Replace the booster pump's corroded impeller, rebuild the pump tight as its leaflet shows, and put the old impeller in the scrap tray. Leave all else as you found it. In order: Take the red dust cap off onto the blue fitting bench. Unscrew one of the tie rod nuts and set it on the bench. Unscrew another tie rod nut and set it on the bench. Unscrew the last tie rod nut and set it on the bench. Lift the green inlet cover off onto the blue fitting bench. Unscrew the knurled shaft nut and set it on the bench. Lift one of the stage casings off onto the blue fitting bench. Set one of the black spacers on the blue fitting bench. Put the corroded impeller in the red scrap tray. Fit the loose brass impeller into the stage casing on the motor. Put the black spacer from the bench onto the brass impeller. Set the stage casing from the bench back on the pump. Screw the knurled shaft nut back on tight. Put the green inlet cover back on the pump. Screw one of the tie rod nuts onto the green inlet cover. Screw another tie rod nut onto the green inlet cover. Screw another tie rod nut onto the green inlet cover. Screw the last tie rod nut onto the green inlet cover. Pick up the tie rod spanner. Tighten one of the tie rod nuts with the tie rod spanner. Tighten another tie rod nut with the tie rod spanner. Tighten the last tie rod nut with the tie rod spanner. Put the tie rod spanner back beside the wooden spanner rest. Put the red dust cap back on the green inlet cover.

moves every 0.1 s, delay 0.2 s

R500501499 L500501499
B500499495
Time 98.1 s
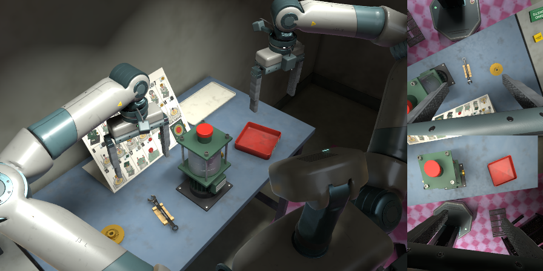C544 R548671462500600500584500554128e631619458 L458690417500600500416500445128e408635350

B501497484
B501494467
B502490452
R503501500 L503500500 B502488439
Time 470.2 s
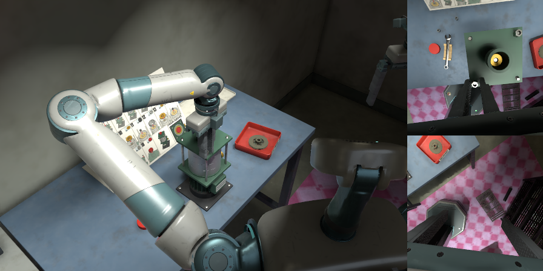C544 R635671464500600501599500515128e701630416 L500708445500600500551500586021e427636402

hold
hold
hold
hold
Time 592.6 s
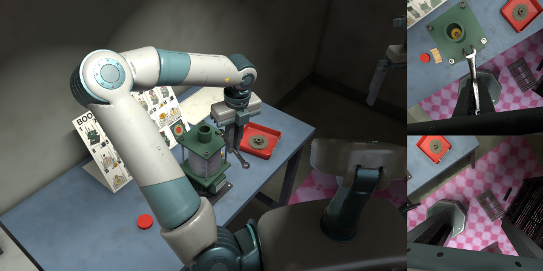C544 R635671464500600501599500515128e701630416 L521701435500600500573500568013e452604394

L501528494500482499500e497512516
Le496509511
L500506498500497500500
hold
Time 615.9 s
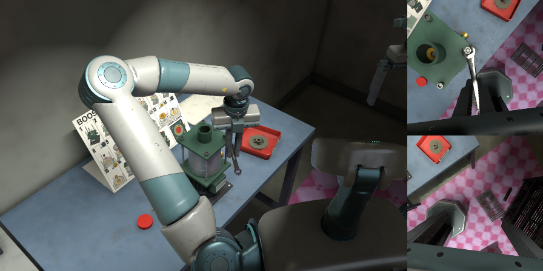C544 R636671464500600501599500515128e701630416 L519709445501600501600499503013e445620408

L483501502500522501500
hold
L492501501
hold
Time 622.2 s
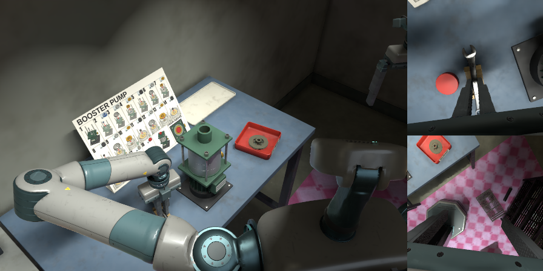C544 R635671464500600501599500515128e701630416 L464771433500600501582500557029e403676380

hold
hold
hold
L500500499
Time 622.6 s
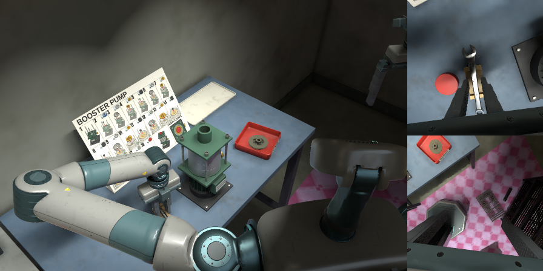C544 R635671464500600501599500515128e701630416 L464771433500600500582500557029e404676380

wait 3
L500491499500503500500
L498481498500509500500
L489470493500523500500
L478467487500539500516e490493463
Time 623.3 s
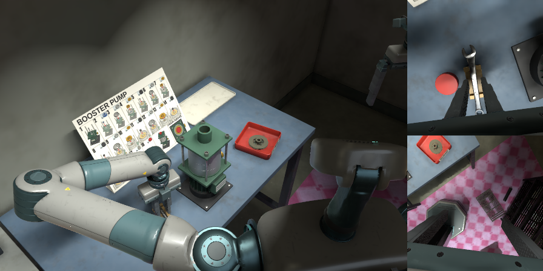C544 R635671464500600501599500515128e701630416 L464770433500600500583500556029e403675380

L465477481500551500500e488501451
L458493476500556501537
L464511479500555501500
L475522486500549501500
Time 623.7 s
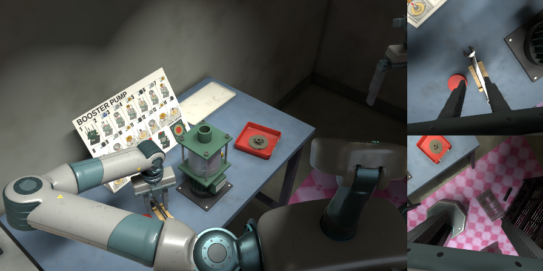C544 R635671464500600501599500515128e701630416 L457761430500600501598500521060e400675367

L487521493500535501500
hold
hold
hold
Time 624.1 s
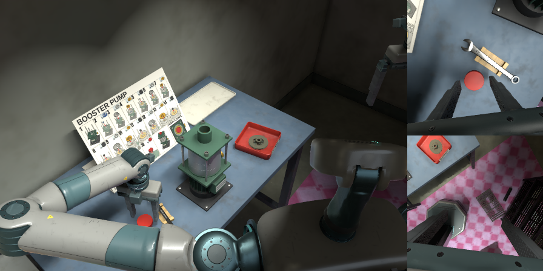C544 R635671464500600501599500515128e701630416 L449767425500600501596500472068e399679360

hold
hold
L500508498
L501514498
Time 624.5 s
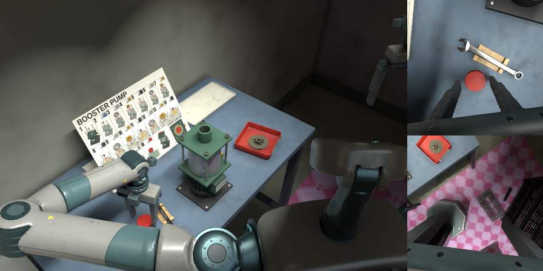C544 R635671464500600501599500515128e701630416 L449767425500600501595500469068e399679360

L501517498
L500514499
L500510500
L500506499
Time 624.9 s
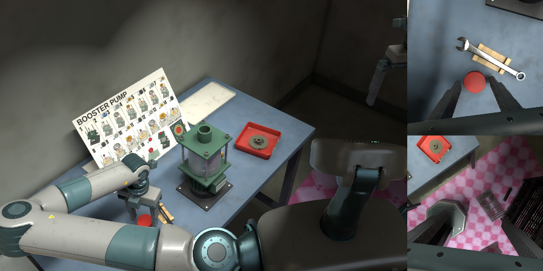C544 R635671464500600501599500515128e701630416 L449771425500600500595500470068e399680361

hold
hold
hold
L501501500500500500460
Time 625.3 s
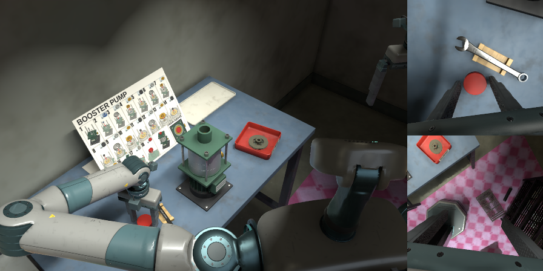C544 R635671464500600501599500515128e701630416 L449772425500600501595500470068e399680361

L500501500500500500460
L500501500500500500460
L500501499500500500490
L500501499500500500490
L500501499500500500490
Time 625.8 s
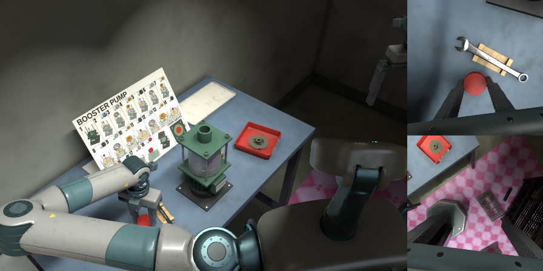C544 R635671464500600501599500515128e701630416 L449772425500600501595500470052e399680362

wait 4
L502485499
L505469500
L514448504
L525436508
L534428512
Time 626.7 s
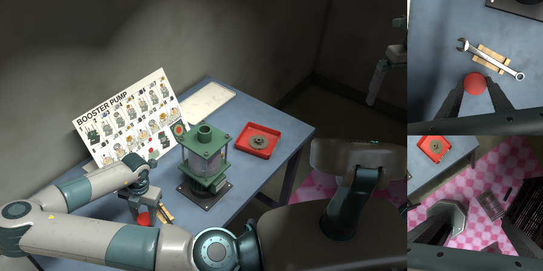C544 R635671464500600501599500515128e701630416 L450766425500600501595500470052e399679361

L539426514
L541425514
L542425514e517454539
L543424514e521450539
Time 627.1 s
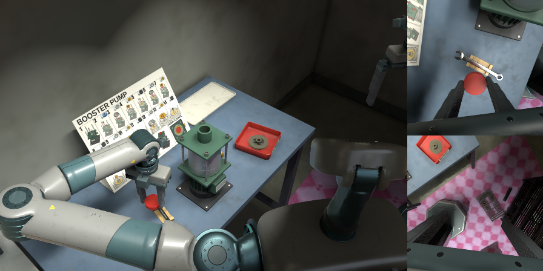C544 R635671464500600501599500515128e701630416 L462741430500600501595501470052e401670369

L543424514e525447538
L544424514e527448536
L544425515e530448534
L544426517e534448533
